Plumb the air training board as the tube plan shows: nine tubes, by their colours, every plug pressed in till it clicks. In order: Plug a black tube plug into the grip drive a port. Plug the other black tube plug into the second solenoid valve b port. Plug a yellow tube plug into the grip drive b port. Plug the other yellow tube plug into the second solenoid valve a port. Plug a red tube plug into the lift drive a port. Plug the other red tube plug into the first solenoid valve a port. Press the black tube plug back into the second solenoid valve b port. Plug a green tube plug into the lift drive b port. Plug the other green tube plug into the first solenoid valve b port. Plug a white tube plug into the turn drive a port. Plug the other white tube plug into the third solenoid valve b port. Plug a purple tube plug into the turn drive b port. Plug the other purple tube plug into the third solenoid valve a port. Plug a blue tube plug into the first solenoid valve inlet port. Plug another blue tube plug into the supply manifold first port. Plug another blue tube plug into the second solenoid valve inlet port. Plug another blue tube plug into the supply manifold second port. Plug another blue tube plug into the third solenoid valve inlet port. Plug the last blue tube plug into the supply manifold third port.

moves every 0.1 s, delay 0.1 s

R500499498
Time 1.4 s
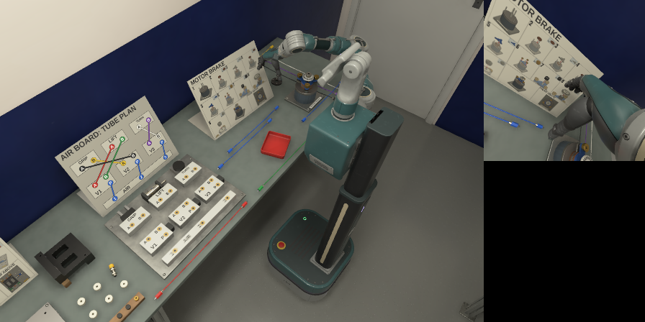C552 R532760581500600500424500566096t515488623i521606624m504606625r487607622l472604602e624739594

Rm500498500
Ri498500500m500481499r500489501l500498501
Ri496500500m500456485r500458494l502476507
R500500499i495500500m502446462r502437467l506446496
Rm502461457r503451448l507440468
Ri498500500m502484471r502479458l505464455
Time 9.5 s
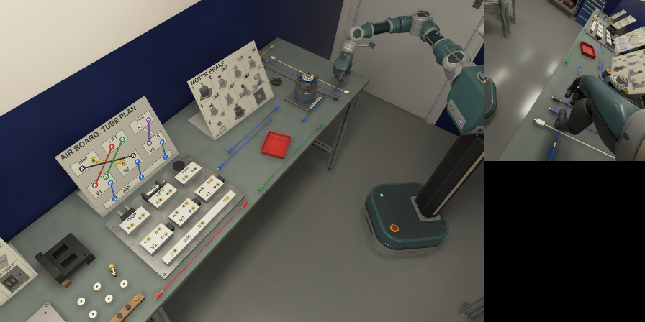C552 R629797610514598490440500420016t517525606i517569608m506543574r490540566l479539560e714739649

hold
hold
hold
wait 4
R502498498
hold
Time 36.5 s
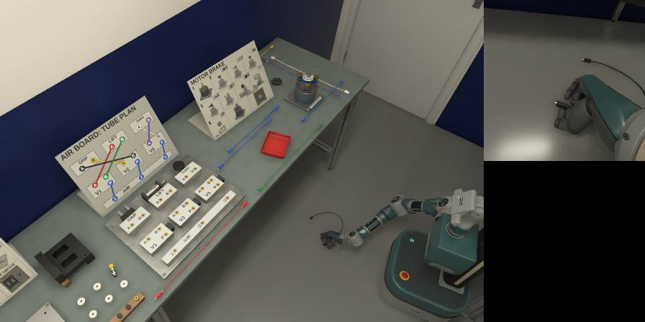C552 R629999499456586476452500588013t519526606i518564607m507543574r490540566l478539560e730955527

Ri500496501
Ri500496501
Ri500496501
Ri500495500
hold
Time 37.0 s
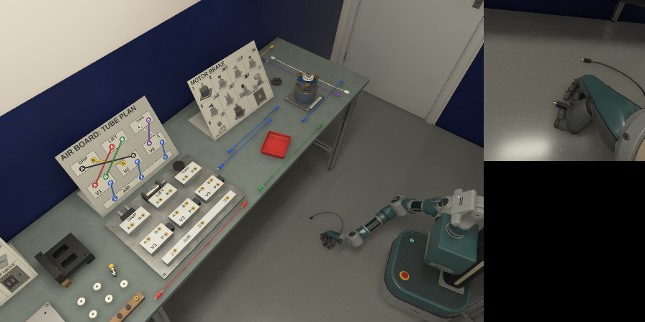C552 R629999499456586476452500588012t519525606i518562608m507543574r490540566l478539560e730955527

Ri500495500
Ri500496501
Ri500496501
Ri500496501
Ri500495500
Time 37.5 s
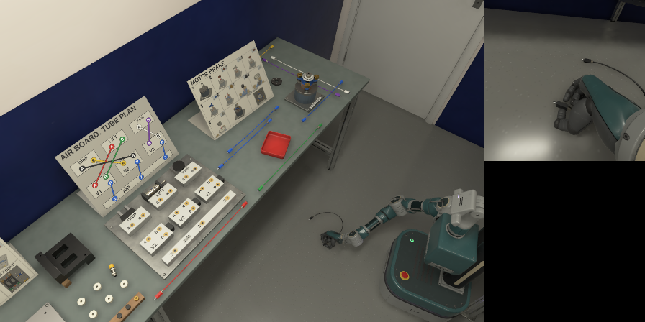C552 R629999499456586476452500588010t518526606i519558608m507543574r490540566l478539560e730955527

hold
Ri501495500
hold
Ri500496500
Rt499502500i500499499l501500499
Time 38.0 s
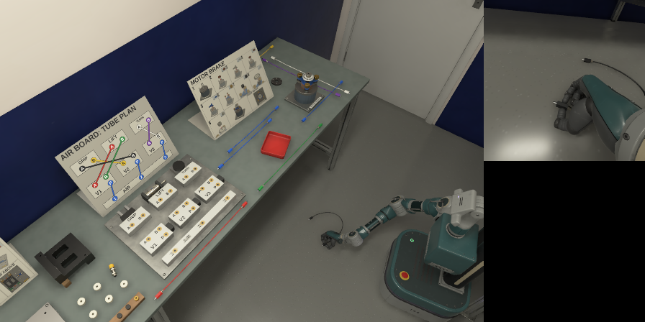C552 R629999499456586476452500588007t519526606i519553607m507543574r490540566l478539560e730955527

Rt499509498i501493496m500500497r500500498l501501498
Rt500514496i502489493r500500497l501500497
Rt500514495i503487492m500500497r500500497l501500497
Rt500514494i503485492m500500497r500500497
Ri503484491m500500497r500500497l500500497
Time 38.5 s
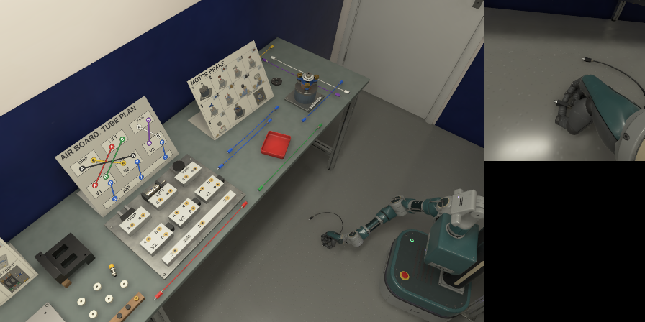C552 R629999498456586475452500587002t519532606i519554607m507543571r490540563l479539557e730955527

R501506500t500513493m500500497r500500497
R501505500
R501502500m500500497r500500497l500501498
R501498501
R501494501m500500497r500501498l500501498
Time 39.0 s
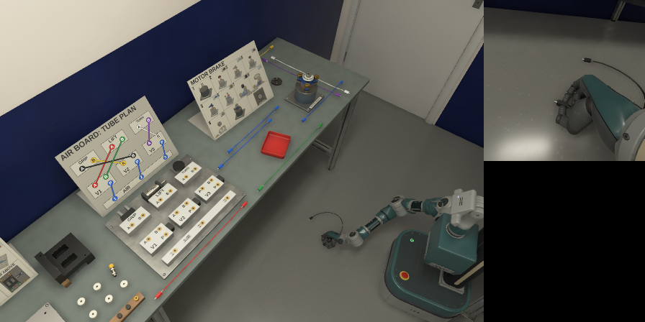C552 R629999498456587476452500588002t519532607i519555608m507543567r491540559l479540553e730955527

R500490500
R500486499t499508494i503486491m500501498r499501499l500501499
R500483500t499503496i502490494m500501498r499501499l500501499
R500477500e500493510
R500470500t499503497m500501499r500501499l500501499e499491512
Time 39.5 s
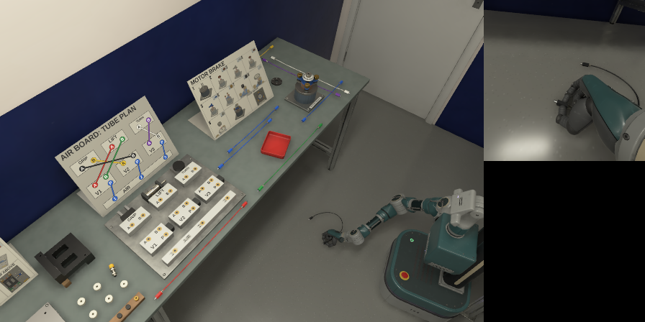C552 R630999498456587476452500588002t519532607i519555609m507544563r490541557l478541551e731954529

R500462500r500502499e499489514
R499455500e498487514
R499450499t499505496e497486514
R500449500t499506496i502488493e496486513
R500449500t500508495i503486491e494486512
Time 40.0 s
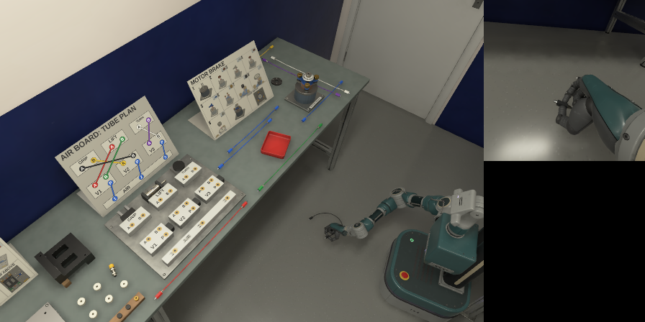C552 R630997498456587476452500588002t519532607i519555609m507545562r490543556l478542551e730948536

R500449500t500509494i503485490e492485511
R499448499t500511492i502484488e490485510
R499449499t500512492i504483487e489484509
R499449499e488484507
R500449500e487483506
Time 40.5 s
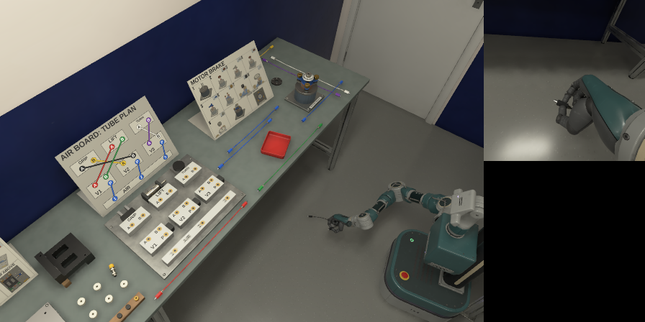C552 R630970498456587476452500588002t519533607i519554609m507545562r490543556l478542551e726940541

R500450500t500510493i504484489e486483506
R500453499500500500500t500511493i504483488e486484505
R500461499t500507495i503487491e487486503
R500471499t499503497i502490494
R500484499
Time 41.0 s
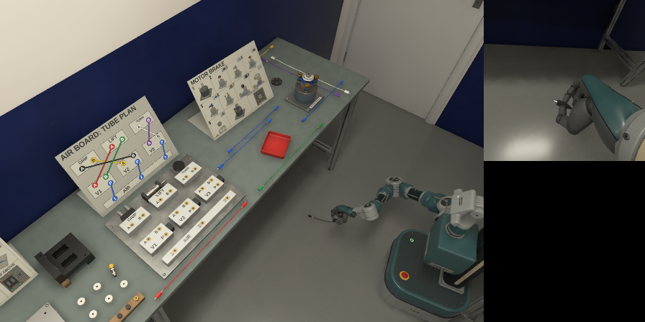C552 R630947498456587476452500588002t519533607i519554609m507545562r490543556l478542551e719932544

hold
hold
R500500500
hold
hold
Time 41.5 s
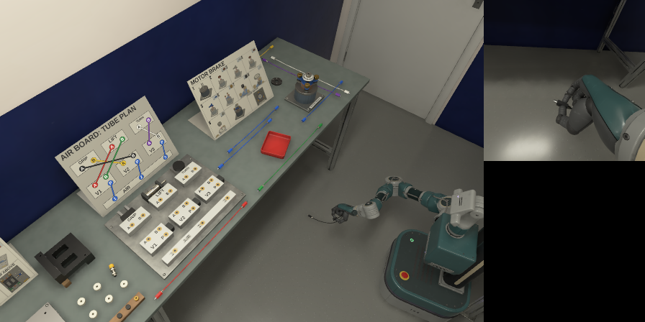C552 R630945498456587476452500588002t519532607i519554609m507545562r490543556l478542551e718930544

hold
hold
R500498499
R500495499e500495500
R500491499e500491500
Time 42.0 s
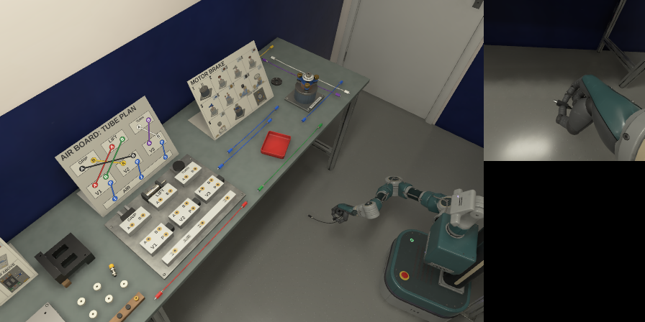C552 R630944498456587476452500588002t519532607i519554609m507545562r490543556l478542551e718930544

R500488500e501487500
R500485500e501485500
R500482500e501482500
R500479499e500480500
R500476499e499478500
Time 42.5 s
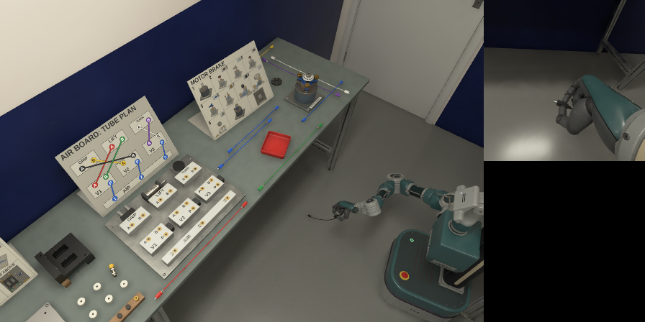C552 R630937498456587476452500588002t519532607i519554609m507545562r490543556l478542551e718923544

R500472499e498477500
R500474500e499477500
R501476500e500478500
R501478500e501479500
R500478499e501479500
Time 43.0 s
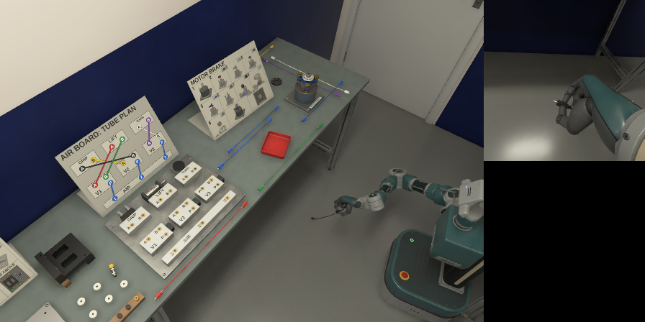C552 R630924498456587476452500588002t519532607i519554609m507545562r490543556l478542551e717912544

R500477499e500477500
R500477499i502489493e500477500
R500477500e500477501
R500478500e500479500
R500479500e501480500
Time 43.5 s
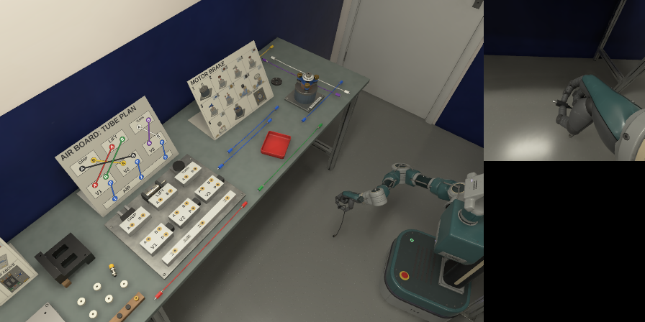C552 R629912498456587476452500588002t518532607i522554609m507545562r490543556l478542551e717900544

R501480499e501479500
R500478499t501503497i499489492e500478500
R500477499e500478500
R500476499e500478500
R501478499e501478500
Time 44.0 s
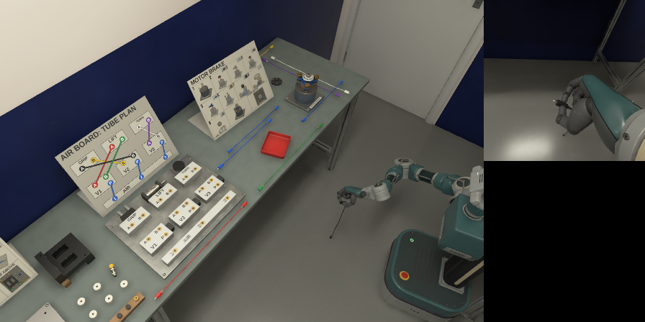C552 R629901498456587476452500588002t519532607i521554609m507545562r490543556l478542551e717889544

R501477499e500477500
R500477499e500478500
R500478500e500478500
R500479500e501479500
R500477500e501478500
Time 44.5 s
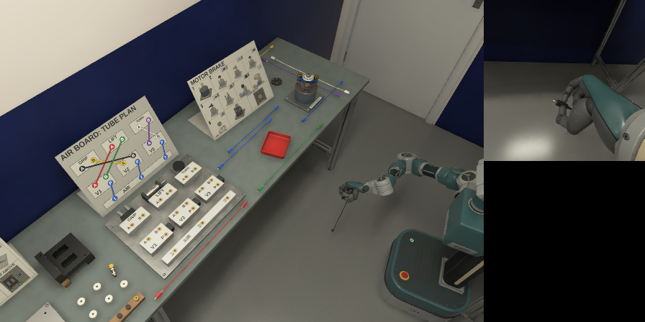C552 R630889498456587476452500588002t519532607i521554609m507545562r490543556l478542551e717877544

R500476499e500477500
R501477499e500477500
R501477499e500478500
R500478499e501479500
R500478499e501478500
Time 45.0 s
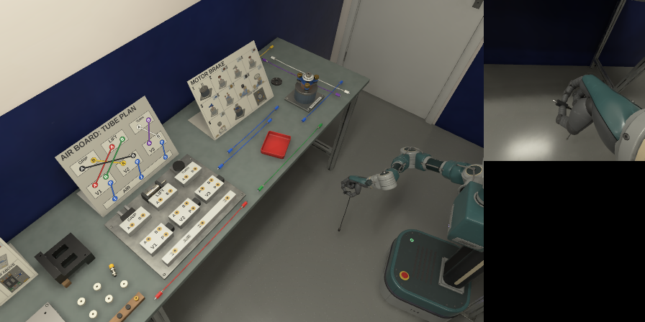C552 R630878498456587476452500588002t519532607i521554609m507545562r490543556l478542551e717866544

R500478499e501477501
R501476499e500477501
R501478499e500479500
R500479499e501480500
R500478499t502503498i500490493e500478500
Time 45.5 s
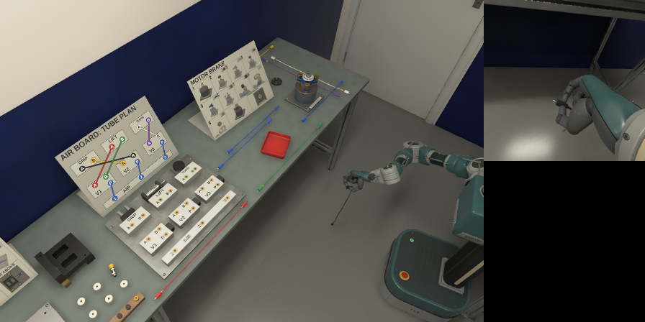C552 R630866498456587476452500588002t519532607i521554609m507545562r490543556l478542551e717854544

R500478499e501478500
R501477499e501477501
R500477499e501477500
R500476499e500477500
R500477499e501478500
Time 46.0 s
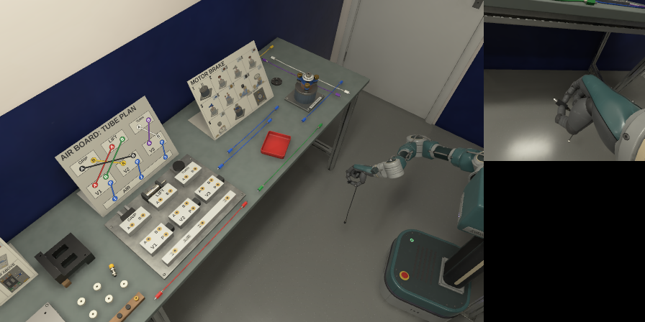C552 R629855498456587476452500588002t521532608i519554609m507545562r490543556l478542551e717842544

R501479499e502478501
R501483499e503479501
R501487499e502484501
R500490500e501490500
R500493499t499503497e500494500
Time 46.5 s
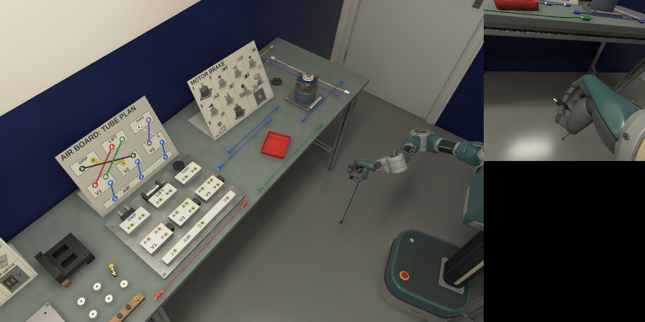C552 R630846498456587476452500588002t521532608i519554609m507545562r490543556l478542551e718832544

R500495499
hold
hold
hold
hold
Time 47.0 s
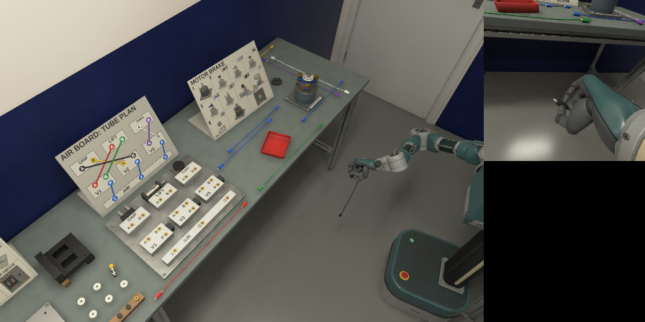C552 R629845498456587476452500588002t520532607i519554609m507545562r490543556l478542551e718830544

R500496499e500496500
R500490499e500491500
R501484499e501485500
R501480499e501481500
R501476499e500477500
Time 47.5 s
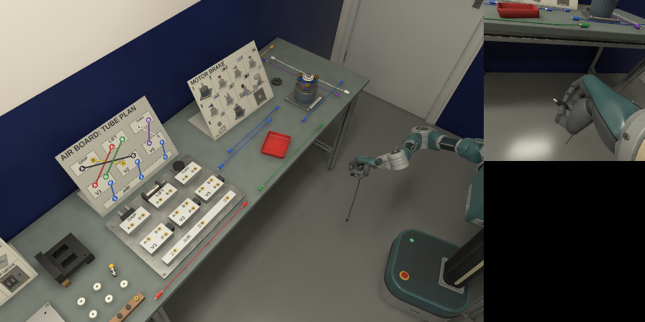C552 R630840498456587476452500588002t521532607i519554609m507545562r490543556l478542551e718827544

R500471499e498475500
R500471499e498475500
R500475499e500477500
R501476499e500477500
R501478499e500478500
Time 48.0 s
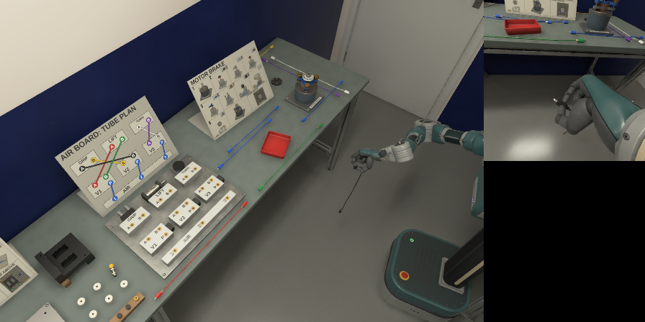C552 R629827499456587476452500588002t520532607i519554609m507545562r490543556l478542551e717815544

R500479499e501479500
R500478499e500478500
R500477498e500478500
R501477498e500478501
R501479499e501479500
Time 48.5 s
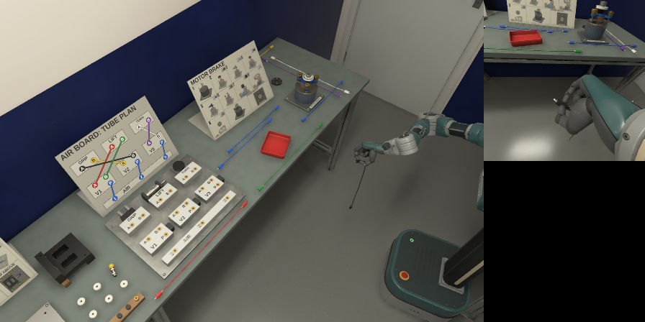C552 R629815498456587476452500588002t520532607i519554609m507545562r490543556l478542551e717803544

R500479499e501479501
R500479499t498503497e501479500
R500477499e500478500
R501477499e501478501
R501478499e501478501
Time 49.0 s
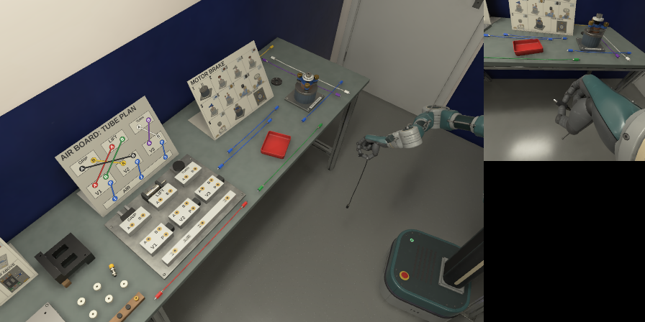C552 R629804499456587476452500588002t520532607i519554609m507545562r490543556l478542551e717792544

R501478499e501478500
R500479499e501478500
R500481498e502479500
R501486498e502483500
R501492499e502490501
